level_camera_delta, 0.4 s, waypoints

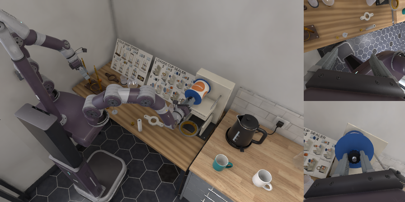R 242 1007 837, 62 0 79, 65 -57 -50, 34. L -437 915 983, 41 90 -13, 38 -30 -87, 94. Base. Camera 1352, -1 77 64, 100 1 0

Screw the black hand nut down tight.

R497500494499500499518 L500500500500500500500 B500500500
